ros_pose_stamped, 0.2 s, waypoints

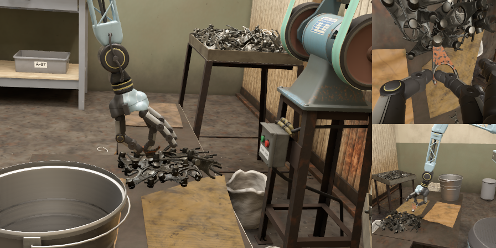R 751 126 566, 34 -6 -94, 93 -13 34, 0, tips 0 -14 174, 30 94 177, 0 9 177, -30 94 177. Camera 638 -1160 1071, 17 93 -31, 98 -16 8
pose: {position: {x: 0.7508, y: 0.1262, z: 0.5665}, orientation: {x: 0.744, y: 0.646, z: 0.110, w: 0.134}}
gripper: {position: 0.0000}
thumb: {thumb_x: 0.0000, thumb_y: -0.0138, thumb_z: 0.1742}
index: {index_x: 0.0303, index_y: 0.0941, index_z: 0.1766}
middle: {middle_x: 0.0000, middle_y: 0.0095, middle_z: 0.1770}
ring: {ring_x: -0.0303, ring_y: 0.0941, ring_z: 0.1766}

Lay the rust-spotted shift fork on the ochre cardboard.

pose: {position: {x: 0.7513, y: 0.1243, z: 0.5673}, orientation: {x: 0.744, y: 0.645, z: 0.111, w: 0.134}}
thumb: {thumb_x: 0.0000, thumb_y: 0.0103, thumb_z: 0.1613}
index: {index_x: 0.0303, index_y: 0.0940, index_z: 0.1766}
middle: {middle_x: 0.0000, middle_y: -0.0281, middle_z: 0.1535}
ring: {ring_x: -0.0303, ring_y: 0.0940, ring_z: 0.1766}
